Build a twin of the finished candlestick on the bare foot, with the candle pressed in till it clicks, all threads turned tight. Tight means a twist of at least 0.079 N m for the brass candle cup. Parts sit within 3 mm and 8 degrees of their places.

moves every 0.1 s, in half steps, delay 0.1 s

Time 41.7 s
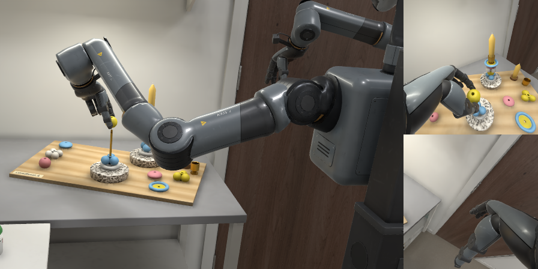C518 R569577619501600500478500598096t517487622i529606623m506607625r482607621e663536607 L446604569541591503519494402017t516478623i525434625m506455564r486457557e493589490

hold
L501502502
L503504503
L505508503
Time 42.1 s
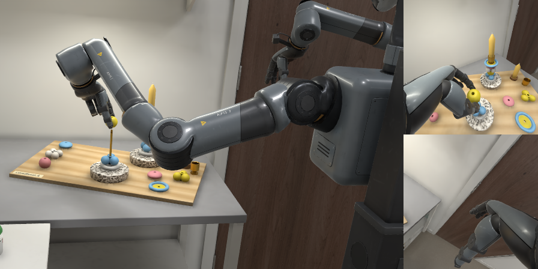C518 R569577619501600500478500598096t517487622i529606623m506607625r482607621e663536607 L446604570541591502519494402017t517478623i525434625m506455563r486457557e493589490

L502508501
L500508500
L500508500
L502508499
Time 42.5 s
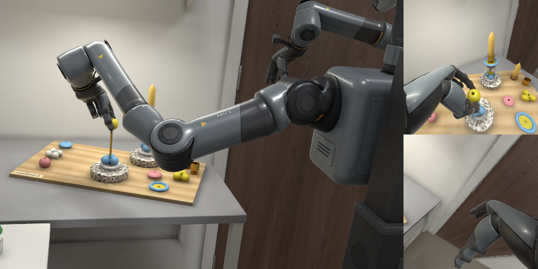C518 R569577619501600500478500598096t517487622i529606623m506607625r482607621e663536607 L446606570541591502519494402017t517478623i525434625m506455563r486457557e494590490

L502508499
L500506500
hold
hold
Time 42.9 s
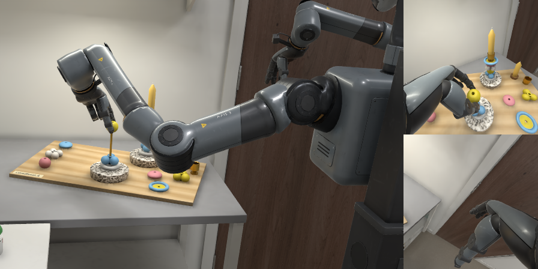C518 R569577619501600500478500598096t517487622i529606623m506607625r482607621e663536607 L446608570541591502519494402017t517478623i525434625m506455563r486457557e494591490

L502524499
L502552499
L500566500
L500568500
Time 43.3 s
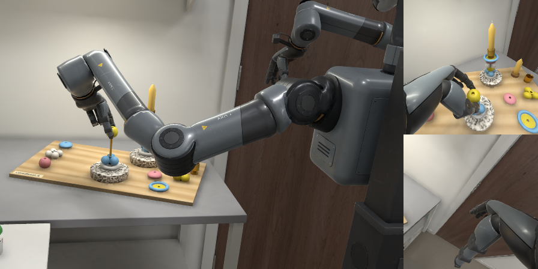C518 R569577619501600500478500598096t517487622i529606623m506607625r482607621e663536607 L446613570541591502519494402017t517478623i525434625m506455563r486457557e495593490

L502554499
L502534499
L502516499
hold
